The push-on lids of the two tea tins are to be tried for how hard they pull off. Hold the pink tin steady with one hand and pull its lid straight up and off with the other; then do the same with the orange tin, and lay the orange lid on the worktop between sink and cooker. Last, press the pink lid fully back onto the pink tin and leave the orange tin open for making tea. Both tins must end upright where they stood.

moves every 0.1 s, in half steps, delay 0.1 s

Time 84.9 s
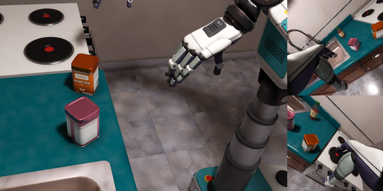C542 R481620505500600500404500473093t515490622i521603619m504605623r487605619l472601598e543618569 L535600390500600500596500527093t515510622i521397619m504395623r487394619l472398598e614592349

hold
R498504480500498500500 L492506501506498502500
R494510449500496500500 L478516502513494509500
R490516423500494500500 L462528501521490512500
R488518407500494500500 L450538504527488514500
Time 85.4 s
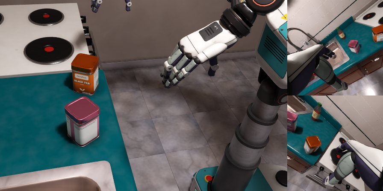C542 R480622498500600500404500471093t515490622i521603619m504605623r487605619l472601598e541619565 L531602390495600507595502530093t515510622i521397619m504395623r487394619l472398598e615593349

R488520401500492500500 L443542507529488516500
R488520399500490502500 L441544509529488518500
R488520401500488502500 L439544507529486518500
R488522401500488500500 L441542507529486518500
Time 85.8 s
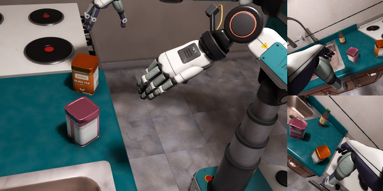C542 R478627476500600500406500465093t515490622i521603619m504605623r487605619l472601598e535621549 L518612392482595527592506540093t515510622i521397619m504395623r487394619l472398598e614601349

R488522401500486500500 L445540508529488516500
R488520401498482502500 L449538508529488516500
R488518401498480502500 L453536508529486518500
R488520401500478500500e494490427 L457534507529486518500e502530504
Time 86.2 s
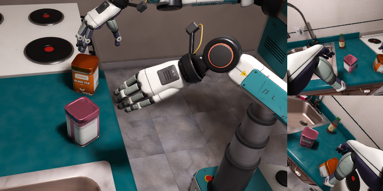C542 R475632453500600500411500454093t515490622i521603619m504605623r487605619l472602598e531621532 L505620394467583544586508550093t515510622i521397619m504395623r487394619l472398598e613609349

R488520401500476500500e498486426 L459532505529486516500
R488520401498476502500e502490422 L461532505529486516500
R488520405498476502500e505486418 L463532505529488518500
R490518407500478502500 L463530507529488518500
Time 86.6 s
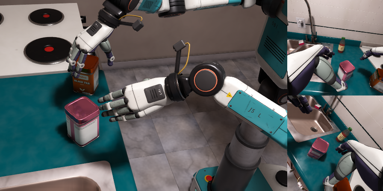C542 R473637431501600500421501438093t515490622i521603619m504605623r487605619l472602598e531618514 L495627396451567556579507560093t515510622i521397619m504395623r487394619l472398598e612616351

R491516415500482502500 L465528505527486516500
R492514427498486500500 L467528505525488514500
R493512441498490500500 L471526506523490514500
R494510453498494502500e514470449 L473522506521490514500
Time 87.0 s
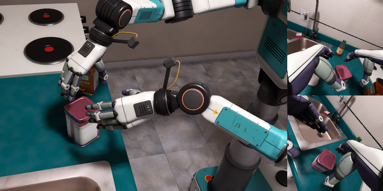C542 R471640413501600501430501429093t515490622i521603619m504605623r487605619l472602598e535613496 L487633397439548563573504568093t515510622i521397619m504395623r487394619l472398598e610626354

R496506470500496502500e511474469 L478518504519490512500
R497498490 L483514507515492509500
L490510503508496505500
L496500502
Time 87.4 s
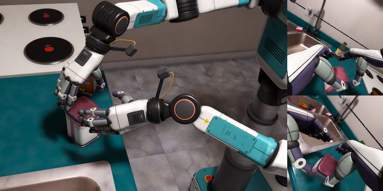C542 R470641408500600501432501427093t515490622i521603619m504605623r487605619l472602598e538608488 L482637398432535564568500573093t515510622i521397619m504395623r487394619l472398598e608635358

hold
R502500500 L500498500500500500500
hold
hold
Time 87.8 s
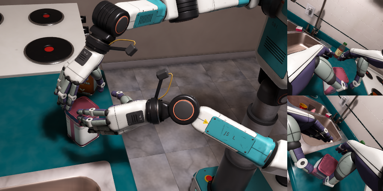C542 R471641408500600500432500427093t515490622i521603619m504605623r487605619l472602598e537608488 L481637398431534564568500573093t515510622i521397619m504395623r487394619l472398598e607636359

L500514504
L495536510
L489558513e495528518
L485574515e492534523
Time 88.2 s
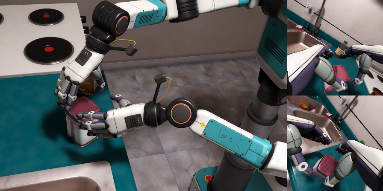C542 R471641408500600500432500427093t515490622i521603619m504605623r487605619l472602598e537608488 L480642399431535564568500573093t515510622i521397619m504395623r487394619l472398598e607638360

R500508500 L483576517
R502522500e497506508 L482568519
R502532500t500504500i500497501m500496500r500496500l500498501e497506514 L480556520t500496500i500503501m500504500r500504500l500502501
R500534502500502500500t500505500i500496501m500495500r500495500l500497502e497508510 L480544520t500495500i500504501m500505500r500505500l500503502
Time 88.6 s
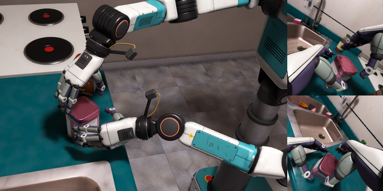C542 R471645408500600501432500427093t515490622i521603619m504605623r487605619l472601598e537609489 L476658403432534564569500573093t515510622i521397619m504395623r487395619l472399598e605646366

R500532502i500496501m500495500r500495500e499508508 L484534519500500500500t500495500i500504501m500505500r500505500
R502526500t500504500m500495500r500496500e499504508 L487524515t500495500m500505500r500505500
R502514500t500505500m500495500r500496500l500497501 L493514509t500495500m500505500r500505500l500503501
Rm500495500r500496500l500497502 L498506504t500495500m500505500r500504500l500503502
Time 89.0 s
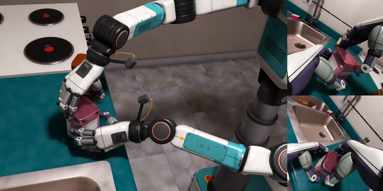C542 R471651408500600500431500428087t515496622i521599620m504598623r488599620l472598600e537610491 L473665406432534564569500573087t515503622i521401620m504402623r488402620l472402600e601651372

R502500500t500505500i500499501m500495500r500496500l500498501 Lt500495500i500501501m500505500r500504500l500502501
Rt500505500i500496501m500501500r500496500l500501500 Lt500495500i500504501m500505500r500504500l500499500
Ri500501500m500501500r500496500l500498501 Lt500496500i500499500m500505500r500504500l500502501
Rt500499500i500499500r500501500l501497502 L502498500t500497500i500501500m500505500r500504500l500503502
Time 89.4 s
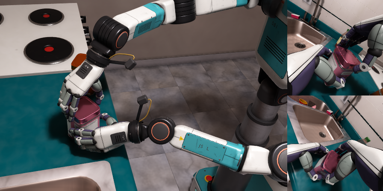C542 R471652408500600500431500427080t515501622i521597621m504596623r488595620l472596601e537611491 L472666406432534564569500573077t515497622i521403621m504408623r488407620l472404601e601651372

Lt500497500m500499500r500504500
Rl500496502 Lt500497500m500499500r500504500l501504502
Rl500496502 Lt500502500r500504500l501504502
Ri500497501l500496502 Li500503501r500499500l500504502
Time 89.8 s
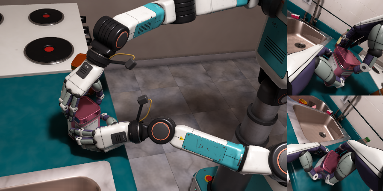C542 R471652408500600500431500428082t515500622i521597621m504597623r487596620l472592603e537611491 L473666406432534564569500573075t515495622i521403621m504408623r488411620l472408603e601651372

Ri500494502l500496501 Li500506502r500499500l500504501
Ri500491502l500496501 Li500509502l500504501
Rt500498500i500495501m500502500l500501500 Li500511501
Rt501520501i499486502m500496501r500498500 Lt500488500i500502500m500503500r500501500l500498500
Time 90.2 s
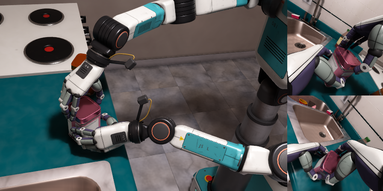C542 R471652408500600500431500428081t515498622i521592622m504597623r487596620l472586605e537611491 L472666406432534564569500573074t515498622i521409622m504408623r488410620l472414605e601651372

Rt502542495i499478501m500490500r500495501 Lt501467496i500510501m500509500r500504500
Rt504555488i499471500m500485500r500493501 Lt503450487i499520501m500515499r500506500
Rt504551489i499469500m500489500r500494500 Lt504450485i499527500m500515498r500507500
Rt504552487i499465499m500486499l500498501 Lt504450483i499532499m500519497r500508500l500501500
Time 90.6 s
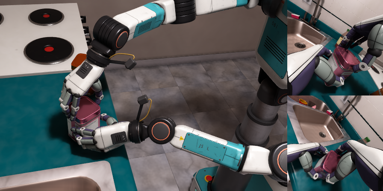C542 R471652408500600500431500427075t515502623i521592622m504594623r487593620l472589604e537611491 L473666406432534564569500573068t515493622i521408622m504410623r487411619l472411604e601651372

Ll500503501
R500498502t505551486r500493501 L500502500t504449482i500530499
R500494502 L500504500m501517498
R500490500e498486502 L500506500500500500500
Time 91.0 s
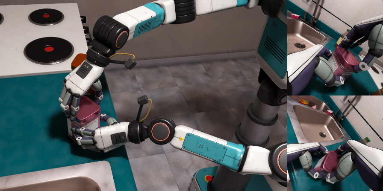C542 R471651408500600501431500427075t514503623i521592622m504593623r487593620l472587605e537610491 L472666406432534565569500572067t515493623i521410623m504411623r487412619l472414605e601651372

R500484500e498482504 L500508500
R502480500e498484504
R502474500e498482502
R502480500e500482504 L502506500
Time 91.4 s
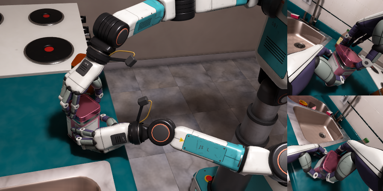C542 R471649408500600500431500427075t515503623i521592622m504593623r487593620l472587605e536608491 L473666406432534565569501572067t517493623i522410623m505411623r488412619l472414605e601652372

R500482500e500482502 L500504500
R500476502e498476500 L500500500
R500470502e500474502 L502498502
R500472502e500478500
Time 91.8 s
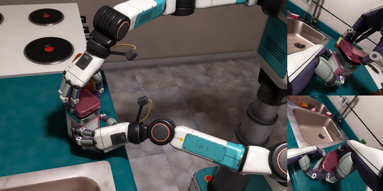C542 R471644408500600500431500427075t516503623i521592622m504593623r487593620l472587605e536603491 L472666406432534565569501572067t517493623i522410623m505411623r487412619l472414605e601651372

R500476498e504482496 L500500498
R502486498e502490498 L500500498
hold
hold
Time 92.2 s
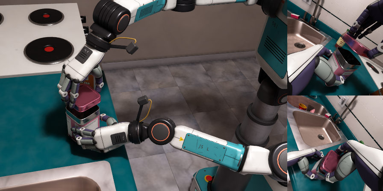C542 R471640408500600500431500427075t516503623i521592622m504593623r487593620l472587605e536599491 L472666406432534565569500572067t516493623i522410623m505411623r487412619l472414605e601651372

Rt502551486r501494500
R498502506 Lt500462491i499521501m500512499r501505500
R484508529500506500500 L500498500t500488499i500506501m500504500r500502500
R469512556500512500500 L500496500t500501500i501500500m500499500r500499500
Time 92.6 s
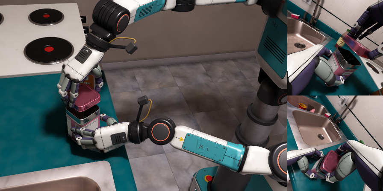C542 R470640409500600500431500428075t516503623i521592622m504593623r487593620l472587605e536600492 L472666406432534565569500572068t516493623i522409623m505410623r488412619l472414605e601651372

R458512577498516500500 Li500499500l500499500
R457516585498518500500 Lt500499500m500499500r500498500l500498500
R464540575500518500500e487516555 Lt500499500i500499500m500498500r500498500
R475568558502516500500 Lt501501500i500497500m500496500r500496500l500497499
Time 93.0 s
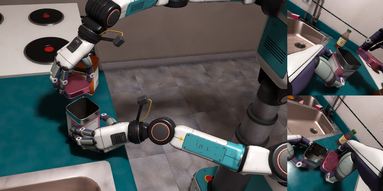C542 R461644426500600499422500437075t516503623i521592622m504593623r487593620l472587605e532602503 L472666406432534565569500573073t516496623i521408622m505409623r487411619l472413605e601651372

R489586535502514500500t501551486r501493500 Lt500506499i500494499m500493500r500493500l500493497
R501590516500510500500 Lt500509499i500492498m500491500r500491500l500492497
R506584504500508500500 Lt499509499i500492498m500490500r500490500l500492496
R506572500500506500500r501492501 L504496498500498500500t499509500i500494498l500492496
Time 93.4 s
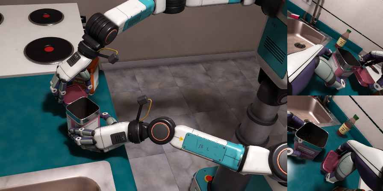C542 R458663432500600500416500445075t515503623i521592622m504593623r487593619l472587605e531610509 L472665406432534565569500573087t516503622i522401620m505401623r487402620l472406602e601651372

R504558498500504500500 L515482493500490500500t499506500l500494497
R504544500500504500500 L525464490500480500500r500499500l500496498
R502526500 L535448493500474500500r500498500
R502514500t501537494i500476501m501490500r501495500 L540440497500470500500
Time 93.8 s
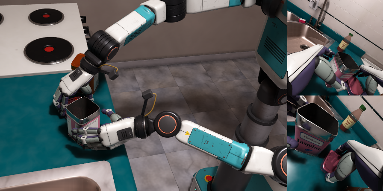C542 R459675432501600500415501448075t515503623i521592622m504593623r487593620l472587605e532617508 L476660404425534557561500579093t515510622i522396619m504396623r487397619l472399599e604654373

Rt500511500i500493501m500497500r500498500 L544434502500468500500r500498500e509516511
R502504500t500499500i500501500m500501500r500501500 L546432508500468500500e499510512
Rl500501500 L545434512500470500500e491510517
R500504500m500501500r500501500l500502499 L541438511500472500500e482508519
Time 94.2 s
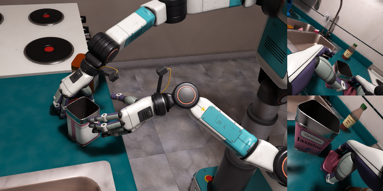C542 R459676432500600500415500448079t514500623i521594622m504595623r487594619l472587605e532618508 L485646405414535538540500591093t515510622i522396619m504396623r487395619l472398598e606658375

Rt500501500i500501500m500501500r500501500 L535444509500476500500e481502516
Rt500498500i500503499m500503500r500503500l500503499 L530452506500480500500e479500516
Rt501494499i500506498m500507500r500505500l500507497 L522464506500484500500e481500514
Rt501491499i500509497m500509500r500509500l500510496 L516474505500488502500
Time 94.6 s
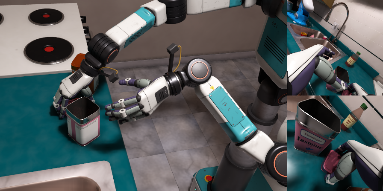C542 R459677432500600500415500448083t514498623i521597621m504597623r487596619l472590604e532618507 L493635406409534522524500597093t515510622i522396619m504396623r487395619l472398598e602659379

Rt501491499i500506498r500506501l500510495 L508486503
R502498500t500495500
Rr500502500 L502498500
hold
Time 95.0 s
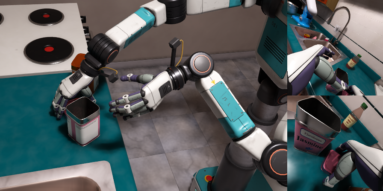C542 R459677432500600500415500448093t515489622i521604619m504605623r487604620l472601599e532618508 L494632406408534519520500598093t515510622i522396619m504396623r487395619l472398598e600659380

R500498500t500501500 L500500500
R498500498 L498502498
R500498496 L500500498
hold
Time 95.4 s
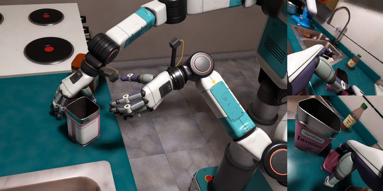C542 R459677432500600500415500448093t515490622i521604619m504605623r487605620l472601599e533618508 L494632406408534519520500598093t515510622i522396619m504396623r487395619l472398598e600659380

hold
R500498504
L502498502
L502498502
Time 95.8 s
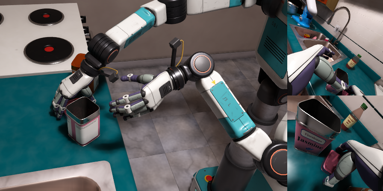C542 R459677432500600500415500448093t515490622i521604619m504605623r487605620l472601599e532618507 L494632406408534519520500598093t515510622i522396619m504396623r487395619l472398598e600659380

hold
hold
R511472507500488500500e492482527
R523442514500476500500e488468553 L500498506
R534424527500468500500e490468573 L493500536
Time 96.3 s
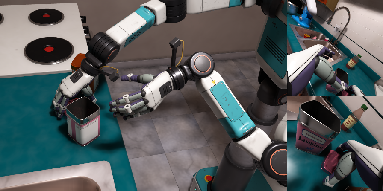C542 R460675432500600500417500445093t515490622i521604619m504605623r487605620l472601599e532617510 L494632406408534519520500598093t515510622i522396619m504396623r487395619l472398598e600659380

R547418536500464500500e493468586 L485504565
R550418548498464500500e495468588 L479508589
R545420558498464498500e503470587 L476508600
R535428565500462498500 L475508604
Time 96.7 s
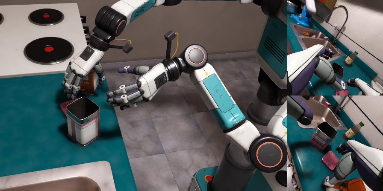C542 R469658440499600500433499426093t515490622i521604619m504605623r487605620l472601599e529610528 L491633418408534519520500598093t515510622i522396619m504396623r487395619l472398598e593660389

R518436572500462498500 L475508604e454498576
R492450572500464498500 L476508600e456492573
R468466568500464498500 L476508596e462492573
R462482551500468498500 L479506585e470492568
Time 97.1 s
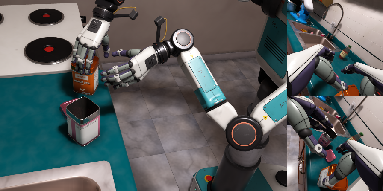C542 R472644455500600500456500410093t515490622i521604619m504605623r487605620l472601599e531606541 L485635441408534519520500598093t515510622i522396619m504396623r487395619l472398598e583660406

R467492531500474500500 L482506571e477490558
R481496514500480500500 L487504555e484490545
R492498505500484500500 L493502542
L496500524
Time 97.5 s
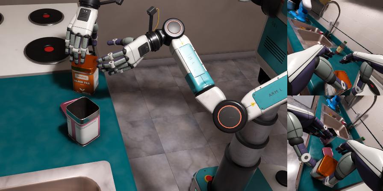C542 R465642463500600499476500403093t515490622i521604619m504605623r487605620l472601599e530606538 L480637457408534519520500598093t515510622i522396619m504396623r487395619l472398598e577658419

hold
hold
hold
hold
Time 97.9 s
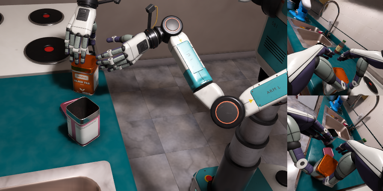C542 R465642463500600499480500402093t515490622i521604619m504605623r487605620l472601599e530606536 L479637460408534519520500598093t515510622i522396619m504396623r487395619l472398598e576658421

L494524501
L486548503
L481568506e510514505
R500502500 L479576508e502504498
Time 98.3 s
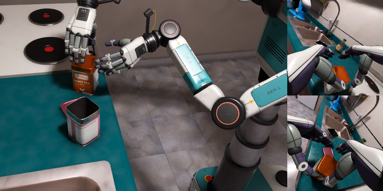C542 R465642463500600500479500402093t515490622i521604619m504605623r487605620l472601599e530606536 L478642461408534519520500598093t515510622i522396619m505396623r487395619l472398598e577659422

R500514502 L477574506e496494496
R500528502t500502500i500499501m500499500r500498500l500499501 L474562504t500498500i500502501m499501500r500502500l500501501e494492501
R502536502t500505500i500496502m500495500r500495500l500497502 L473552506t500494500i499504502m499505500r500505500l500503502e489490507
R500536502t500505500 L475542508500500498500t500495500e483484507
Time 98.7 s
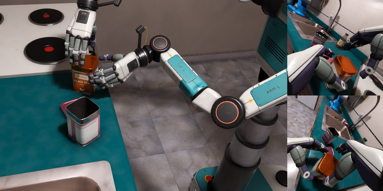C542 R464645463500600500479500402093t515491622i521603619m504605623r487605620l472601599e530607537 L472658462408533519520500598093t515510622i522397619m504396623r487395620l472399598e577659422

R500528502t500505500i500496501r500497499l500497502 L479528506t500496500i500504501m500505500r500504500l500503502e484482505
R502522500502498500500t500505500i500496501m500496500r500496500l500496502 L484518503t500496500i500505501m500505500r500504500l500503502e488486505
R502510500t500505500m500496500r500496500 L492510501t500496500i500503501m500505500r500504500l500504502e494492501
R502502498500500500500t500505500i500499500m500496500r500495500l500496502 Lt500496500i500499500m500505500r500504500l500504502
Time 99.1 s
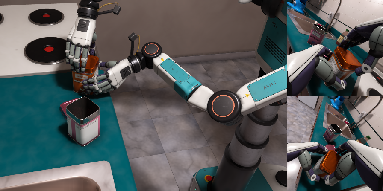C542 R464652464500600500480500402086t515497622i521598621m504599623r487599619l472597601e530611537 L467666463408534519520500598087t515504622i521402621m504402623r487401620l472403601e574656423

Rt500505500m500496500r500496500l500497502 Lt500496500i500501501m500505500r500504500l500504502
Rt500504500i500499501m500496500r500496500l500496501 Lt500496500i500503501m500505500r500504500l500504502
Rt500499500i500496501m500501500r500496500l500496502 Lt500496500i500504501m500505500r500504500l500504502
Ri500493502r500501500l500498501 Lt500496500i500499500m500505500r500504500l500504502
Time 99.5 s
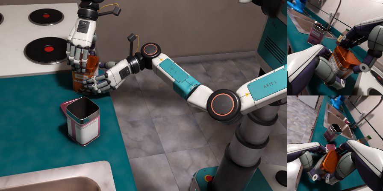C542 R464652464500600500480500402080t515501622i521597621m504595623r487594620l472592603e530611537 L467666463408534519520500598078t515499622i521404621m504408623r487406620l472408603e574655423

Ri500499500l500501500 Lt500496500i500499500m500499500r500504500l501504501
Rt500512501m500497500r500499500 Lt500499500r500504500l501504501
Rt501533498i500490502m500491500r500497500 Lt501483500i500511502m500506500l500501500
Rt503549490i499478502m500485499r500494501 Lt502464494i499521502m500513499r500504500l500499500
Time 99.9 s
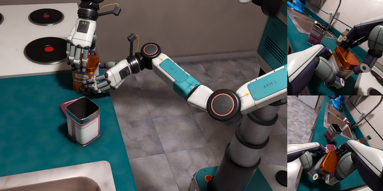C542 R464652464500600500480500402080t515500622i521595622m504596623r487594620l472591604e530611537 L467666463408534519520500598075t515496622i521404621m504409623r487411620l472413605e574655423

R500500500t504552487i499474502m500484499r501492501 Lt504450486i499529501m501517498r500507500
Rt505552485i499472501m500482498 Li499526501r500508500
Rl500499500 Lt504449483i500528500m501519497r501508500l500502501
Lm500519497l500503501
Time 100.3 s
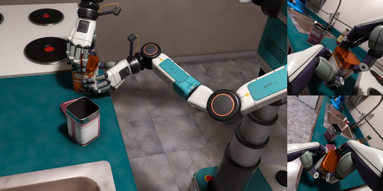C542 R464652464500600500480500402075t515504623i521594622m504594623r488594620l472591603e530611537 L467666463408534519520500598068t515493623i521409622m504411623r487412620l472412605e574655423

Rm500483499
R500500498 L502498500
R500500500 L500498502
L500500504
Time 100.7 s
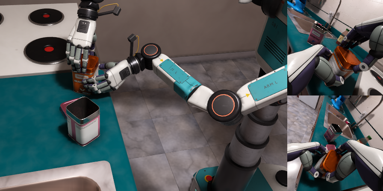C542 R464652464500600500480500402075t515504623i521594622m504594623r488594620l472590603e530611536 L467666463408534519520500598068t516493623i521410623m504411623r488412620l472415606e574656423

R500498500 L500502504
R500494500 L500504502e494492500
R502490498 L502506500e492488495
R502484494 L502508498e494490496
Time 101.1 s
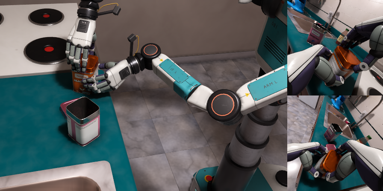C542 R464652464500600501480501402075t515504623i521594622m504594623r488594620l472590603e530611537 L467666463408534520521500598068t516493623i522410623m504411623r488412620l472415606e573655423

R500480496
R500474496
R502482498
R500480500 L500504500e494492498
